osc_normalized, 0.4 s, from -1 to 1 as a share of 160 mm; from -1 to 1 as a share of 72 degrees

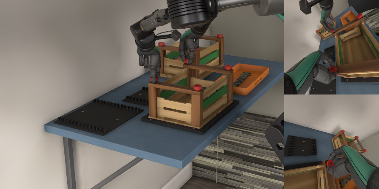R 517 -129 157, -1 0 -100, 81 -59 -1, 18, tips 15 31 124, 24 64 125, 5 64 124, -10 43 56, -22 42 51. L 520 120 157, 1 0 -100, -38 93 0, 18, tips 17 -29 124, 24 -63 125, 6 -63 125, -10 -43 56, -22 -42 51. Base. Camera -285 1435 667, 51 -79 -35, -84 -54 -3

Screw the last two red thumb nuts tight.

[0.004, 0.002, 0.000, -0.010, -0.010, -0.602, 0.92, 0.000, 0.000, 0.000, 0.000, 0.000, 0.000, 0.000, 0.000, 0.000, 0.000, 0.000, 0.000, 0.000, 0.000, 0.000, 0.001, 0.002, -0.001, -0.003, -0.006, -0.609, 0.93, -0.004, 0.005, 0.006, 0.000, 0.000, 0.000, 0.000, 0.000, 0.000, 0.000, 0.000, 0.000, 0.000, 0.000, 0.000, 0.000, 0.000, 0.000]
